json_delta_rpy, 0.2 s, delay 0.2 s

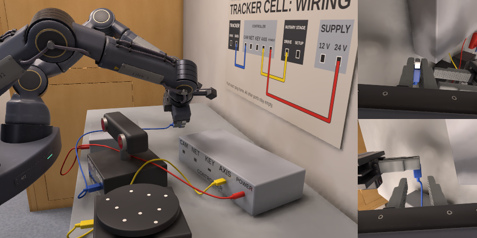R 571 140 123, -17 69 -70, 24 -66 -71, 34. L 585 184 94, 24 -67 -71, 23 -67 71, 11. Base. Camera 680 -778 415, -10 95 -30, 99 11 0

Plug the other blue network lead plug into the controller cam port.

{"right": {"position": {"x": -2.5, "y": 8.7, "z": -9.8}, "rotation": {"roll": 0.0, "pitch": -0.5, "yaw": 0.0}}, "left": {"grip": 0.00}}
